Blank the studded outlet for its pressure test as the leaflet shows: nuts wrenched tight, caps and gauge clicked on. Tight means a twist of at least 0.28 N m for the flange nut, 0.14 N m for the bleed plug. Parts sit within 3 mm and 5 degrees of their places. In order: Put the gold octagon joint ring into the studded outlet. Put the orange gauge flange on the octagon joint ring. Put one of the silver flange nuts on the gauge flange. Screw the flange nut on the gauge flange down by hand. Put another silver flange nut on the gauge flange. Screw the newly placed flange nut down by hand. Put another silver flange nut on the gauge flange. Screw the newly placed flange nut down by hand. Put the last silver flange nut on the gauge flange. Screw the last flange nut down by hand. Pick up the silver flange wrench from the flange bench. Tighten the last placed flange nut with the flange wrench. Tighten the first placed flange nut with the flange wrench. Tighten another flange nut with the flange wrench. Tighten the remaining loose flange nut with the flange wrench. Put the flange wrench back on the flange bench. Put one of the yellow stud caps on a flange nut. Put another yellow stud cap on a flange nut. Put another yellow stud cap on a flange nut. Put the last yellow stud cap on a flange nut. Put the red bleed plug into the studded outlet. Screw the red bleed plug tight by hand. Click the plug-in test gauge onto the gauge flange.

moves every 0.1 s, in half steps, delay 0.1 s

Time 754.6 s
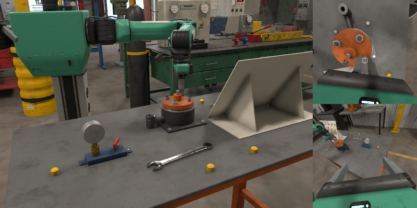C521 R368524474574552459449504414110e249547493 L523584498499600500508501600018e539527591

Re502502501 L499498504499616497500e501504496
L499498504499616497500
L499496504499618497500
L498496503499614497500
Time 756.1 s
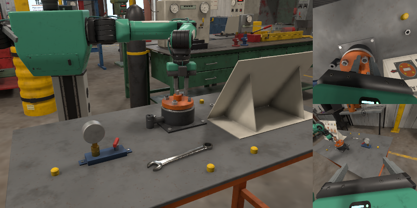C521 R368524474574552459449504414110e249547493 L523584499500600500600500504027e539527591

L498496503499422502500e499504497
L498498503500398500500
L497498501500390500500
L497498501499386502500
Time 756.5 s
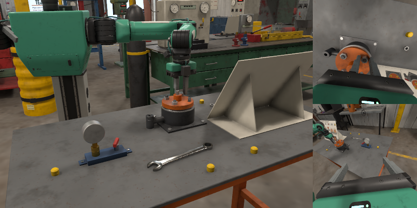C521 R368524474574552459449504414110e249547493 L523584499500600500587500550027e539527591

L497498501499384502500
Re502502501 L498498503500384500500e499506497
Re495496504 L498496503500384500500
L499496502499384502500
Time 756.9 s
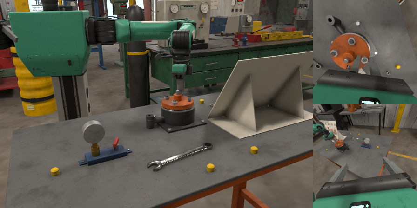C521 R368524474574552459449504414110e249547493 L523584499500600500520500598027e539527591

L498500503499384502500
L497498501500384500500
L497496501500384500500
L499496502499384502500
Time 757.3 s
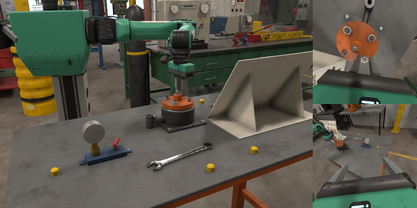C521 R368524474574552459449504414110e249547494 L523584499500600500439500579027e539527591

L498498503499384502500e499502497
L499498502500384500500
L497496501500384500500
L497496501500386500500
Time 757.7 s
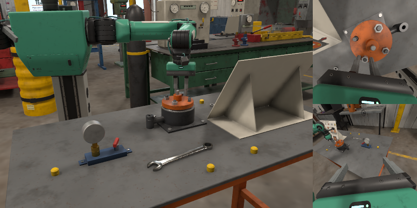C521 R368524474574552459449504414110e249547493 L523584499500600500400500505027e539527591

Re499502502 L498498503499386502500e499504497
L498498503499384502500
L499498502500384500500
L499500502500386500500
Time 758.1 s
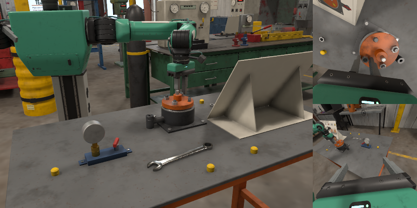C521 R368524474574552459449504414110e249547494 L523584499500600500431500428027e539528591

L497498501500384500500
L496496502500384500500
L498496503499388502500e499504494
L499496502499414502500
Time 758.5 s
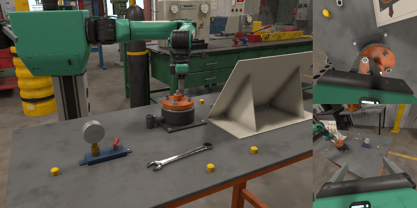C521 R368524474574552459449504414110e249547494 L523584499500600500509500400027e539527591

L499498502500444500486
L497498501500472500500
L496498502500490500500
L496498502500498500500
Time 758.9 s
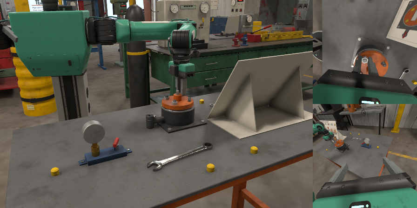C521 R368524474574552459449504414110e249547493 L524584498500600500553500415019e539527591

L496498502500506500500
L496498502500538500500
L496498502500574500500
L498498503500600500500
